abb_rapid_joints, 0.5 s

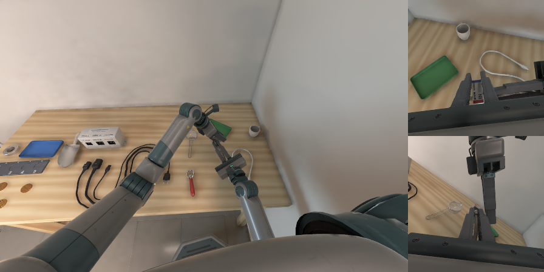R joints -19 -1 -1 120 29 -18 129, 551 -187 133, 98 16 -9, 18 -92 35, 11. L joints 40 -8 -44 80 -135 84 -26, 589 -228 132, 3 -59 -81, -98 -17 9, 24. Torso joints 877. Camera 128 -20 747, 62 -15 -77, -24 -97 0
T_ROB_R: MoveAbsJ [-19.4,-0.9,-1.1,120.0,29.2,-17.7,129.4], vmax, fine, tool0;
T_ROB_R: g_MoveTo 10.6;
T_ROB_L: MoveAbsJ [40.2,-7.6,-43.9,80.3,-134.9,83.8,-25.7], vmax, fine, tool0;
T_ROB_L: g_MoveTo 23.9;
Set_torso [877.1];

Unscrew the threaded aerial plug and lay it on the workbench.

T_ROB_R: MoveAbsJ [-18.7,7.7,-8.4,120.0,-1.7,-15.1,102.9], vmax, fine, tool0;
T_ROB_R: g_MoveTo 0.0;
T_ROB_L: MoveAbsJ [40.3,-7.6,-43.8,80.3,-134.8,83.9,-25.6], vmax, fine, tool0;
T_ROB_L: g_MoveTo 0.0;
